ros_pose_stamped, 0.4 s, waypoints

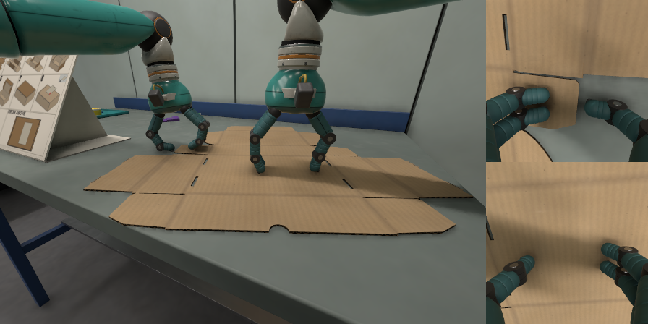R 522 -52 19, 0 1 -100, -2 100 1, 76, tips 0 -47 145, 12 47 146, -12 47 146. L 623 170 3, -5 -16 -99, -4 99 -16, 35, tips 0 27 129, 12 -26 130, -12 -26 131. Base. Head 4 22. Camera 195 6 151, 92 6 -38, 6 -100 0
right_pose: {position: {x: 0.5222, y: -0.0522, z: 0.0185}, orientation: {x: -0.008, y: 1.000, z: 0.005, w: 0.001}}
right_gripper: {position: 0.0764}
right_thumb: {thumb_x: 0.0000, thumb_y: -0.0467, thumb_z: 0.1450}
right_index: {index_x: 0.0115, index_y: 0.0470, index_z: 0.1461}
right_middle: {middle_x: -0.0115, middle_y: 0.0467, middle_z: 0.1461}
left_pose: {position: {x: 0.6231, y: 0.1701, z: 0.0031}, orientation: {x: 0.016, y: -0.996, z: 0.078, w: 0.026}}
left_gripper: {position: 0.0354}
left_thumb: {thumb_x: 0.0000, thumb_y: 0.0267, thumb_z: 0.1290}
left_index: {index_x: 0.0115, index_y: -0.0258, index_z: 0.1304}
left_middle: {middle_x: -0.0115, middle_y: -0.0258, middle_z: 0.1307}
base: {forward: 0.0000, left: 0.0000, turn_left: 0.000}
head: {pan: 0.062, tilt: 0.387}

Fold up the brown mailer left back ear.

right_pose: {position: {x: 0.5220, y: -0.0542, z: 0.0087}, orientation: {x: -0.008, y: 1.000, z: 0.009, w: -0.002}}
right_gripper: {position: 0.0784}
right_thumb: {thumb_x: 0.0000, thumb_y: -0.0479, thumb_z: 0.1456}
right_index: {index_x: 0.0115, index_y: 0.0469, index_z: 0.1463}
right_middle: {middle_x: -0.0115, middle_y: 0.0471, middle_z: 0.1464}
left_pose: {position: {x: 0.6240, y: 0.1588, z: 0.0058}, orientation: {x: 0.015, y: -0.995, z: 0.091, w: 0.024}}
left_gripper: {position: 0.0358}
left_thumb: {thumb_x: 0.0000, thumb_y: 0.0277, thumb_z: 0.1299}
left_index: {index_x: 0.0115, index_y: -0.0255, index_z: 0.1307}
left_middle: {middle_x: -0.0115, middle_y: -0.0266, middle_z: 0.1308}
base: {forward: 0.0001, left: 0.0000, turn_left: 0.000}
head: {pan: 0.060, tilt: 0.384}
